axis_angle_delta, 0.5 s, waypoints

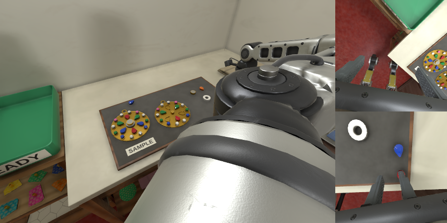R 74 -649 837, 0 0 -100, -35 -94 0, 32. L 462 -12 1089, 0 0 -100, 0 -100 0, 110. Base. Head -60 45. Camera 81 -70 1251, 35 -61 -71, -87 -50 0

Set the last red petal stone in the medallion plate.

right position: -2.2 -1.5 -1.5; rotation: 0.01 0.00 -1.00 11.2
left position: 0.0 0.0 0.0
base: 0.0 0.0 0.0
head: 0.1 0.0
